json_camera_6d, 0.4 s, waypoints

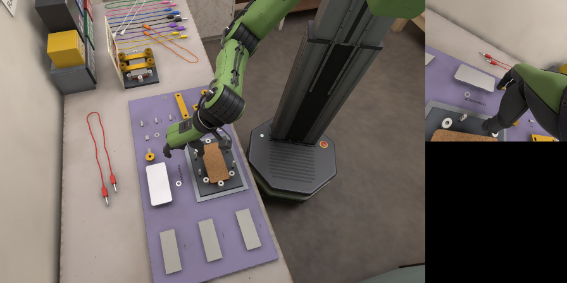R -79 36 716, -1 52 86, -100 3 -2, 49, tips 15 3 124, 15 90 126, 7 43 74, -10 40 66. Base. Camera 728, 1 -51 -86
{"arm": {"position": [-0.079, 0.036, 0.716], "rotation": [0.036, 0.856, -0.516, -0.999, 0.027, -0.025], "gripper": 0.049, "thumb": [0.015, 0.003, 0.124], "index": [0.015, 0.090, 0.126], "middle": [0.007, 0.043, 0.074], "ring": [-0.010, 0.040, 0.066]}, "base": [0.000, 0.000, 0.000]}

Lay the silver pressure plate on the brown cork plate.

{"arm": {"position": [-0.145, 0.089, 0.720], "rotation": [0.204, 0.848, -0.489, -0.979, 0.166, -0.122], "gripper": 0.049, "thumb": [0.015, 0.003, 0.124], "index": [0.015, 0.090, 0.126], "middle": [0.007, 0.044, 0.073], "ring": [-0.010, 0.040, 0.066]}, "base": [0.000, 0.000, 0.000]}
